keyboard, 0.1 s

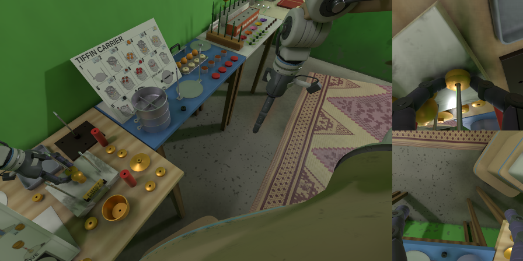R 206 394 356, 0 100 -1, -53 -1 -85, 126, tips 0 -74 146, 0 74 147. L -435 576 248, 35 92 20, -47 -1 88, 28, tips 0 23 145, 0 -22 146. Base. Camera 623, 0 81 59, 100 0 0

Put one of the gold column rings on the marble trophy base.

L> x9 thumb 0 12 4 index 0 -16 6
